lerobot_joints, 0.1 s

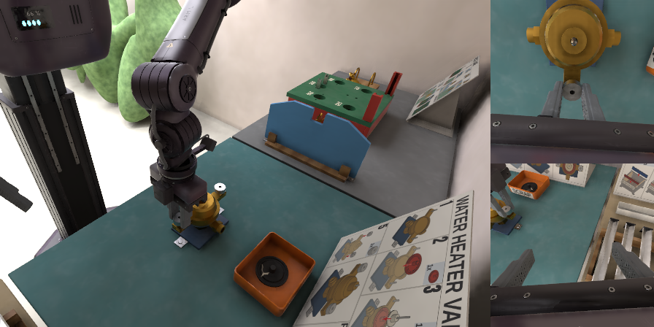R joints -22 128 -44 144 40 -18 -103, 385 -271 193, 74 30 -60, 42 -91 5, 110. L joints 96 2 -120 78 -62 12 74, 494 -14 89, 0 0 -100, 100 -4 0, 25. Torso joints 743. Base. Camera 799 -279 548, -42 68 -61, 80 59 11
{"right_j1.pos": -22.1, "right_j2.pos": 127.8, "right_j3.pos": -43.9, "right_j4.pos": 144.1, "right_j5.pos": 39.7, "right_j6.pos": -18.2, "right_j7.pos": -102.5, "right_grip.pos": 100, "left_j1.pos": 96.4, "left_j2.pos": 2.4, "left_j3.pos": -119.8, "left_j4.pos": 77.6, "left_j5.pos": -61.9, "left_j6.pos": 12.4, "left_j7.pos": 74.3, "left_grip.pos": 23, "t1.pos": 743.2, "forward.pos": 0.0, "left.pos": 0.0, "turn_left.pos": 0.0}

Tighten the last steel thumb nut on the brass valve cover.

{"right_j1.pos": -22.5, "right_j2.pos": 127.2, "right_j3.pos": -43.7, "right_j4.pos": 143.9, "right_j5.pos": 39.6, "right_j6.pos": -18.3, "right_j7.pos": -103.0, "right_grip.pos": 100, "left_j1.pos": 99.6, "left_j2.pos": 0.2, "left_j3.pos": -125.2, "left_j4.pos": 78.5, "left_j5.pos": -56.8, "left_j6.pos": 16.2, "left_j7.pos": 50.1, "left_grip.pos": 0, "t1.pos": 745.6, "forward.pos": 0.0, "left.pos": 0.0, "turn_left.pos": 0.0}
